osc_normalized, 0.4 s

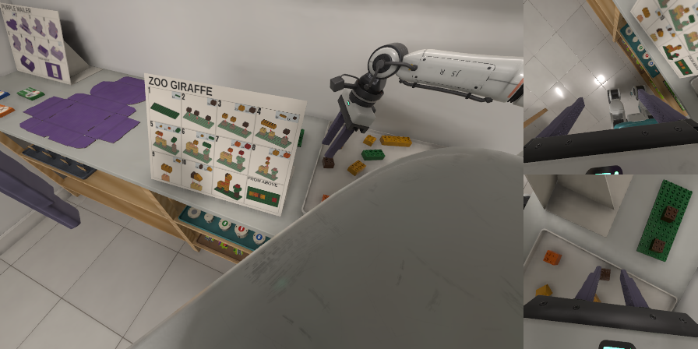R 361 -481 71, 15 16 -98, 77 -64 1, 45. L 346 138 295, 0 0 -100, 0 -100 0, 128. Base. Head -37 52. Camera 130 -46 499, 49 -37 -78, -60 -80 0

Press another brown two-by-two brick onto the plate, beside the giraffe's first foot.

[-0.105, -0.023, -0.095, 0.016, -0.019, 0.023, 0.29, 0.000, 0.000, 0.000, 0.000, 0.000, 0.000, -1.00, 0.000, 0.000, 0.000, 0.000, 0.000]
